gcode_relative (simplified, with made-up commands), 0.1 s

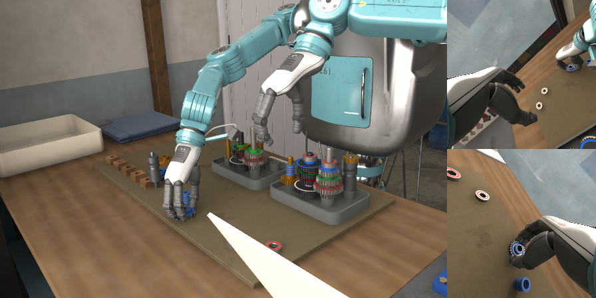R 671 8 826, 0 0 -100, 93 38 0, 33, tips 15 21 124, 24 69 125, 7 70 126. L 568 191 1014, 0 0 -100, -100 1 0, 63, tips 15 -8 124, 24 -85 125, 7 -85 125. Base. Camera 1048 652 1227, -57 -75 -34, -78 62 -6

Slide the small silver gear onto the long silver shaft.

T1 G91 G1 X0.0 Y0.0 Z0.0 A0.0 B0.0 C0.0 S18.1
T1 M100 (index) -0.4 1.0 0.1
T1 M100 (middle) -0.5 1.0 -0.3
T2 G91 G1 X0.0 Y0.0 Z0.0 A0.0 B0.0 C0.0 S63.3
